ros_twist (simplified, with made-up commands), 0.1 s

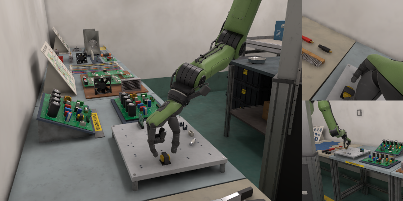R 511 -290 37, 14 18 -97, 81 -59 1, 23, tips 15 20 125, 15 73 125, 7 43 74, -10 41 66. Base. Camera 1077 53 414, -78 -53 -33, -56 83 -2

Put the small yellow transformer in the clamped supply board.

twist: {linear: {x: 0.003, y: -0.002, z: -0.027}, angular: {x: 0.00, y: 0.00, z: 0.00}}
gripper: {position: 0.023}
thumb: {thumb_x: 0.000, thumb_y: 0.000, thumb_z: 0.000}
index: {index_x: 0.000, index_y: 0.000, index_z: 0.000}
middle: {middle_x: 0.000, middle_y: 0.000, middle_z: 0.000}
ring: {ring_x: 0.000, ring_y: 0.000, ring_z: 0.000}
cmd_vel: {linear: {x: 0.000, y: 0.000}, angular: {z: 0.00}}
